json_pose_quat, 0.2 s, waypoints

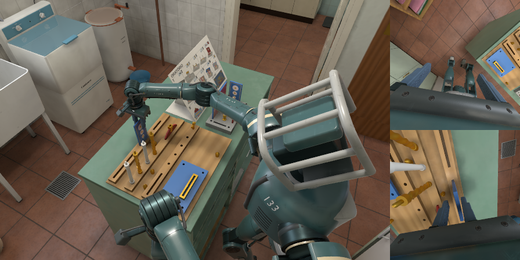R 545 -511 152, 1 0 -100, 86 -51 1, 29. L 391 145 400, 0 0 -100, 0 -100 0, 110. Base. Camera 331 391 1108, -3 -66 -75, -100 5 -1
{"right": {"position": [0.545, -0.511, 0.152], "rotation": [0.001, 0.869, 0.494, 0.004], "gripper": 0.029}, "left": {"position": [0.391, 0.145, 0.400], "rotation": [0.000, 1.000, 0.001, 0.000], "gripper": 0.110}, "base": [0.000, 0.000, 0.000]}

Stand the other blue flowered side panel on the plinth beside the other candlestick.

{"right": {"gripper": 0.000}}
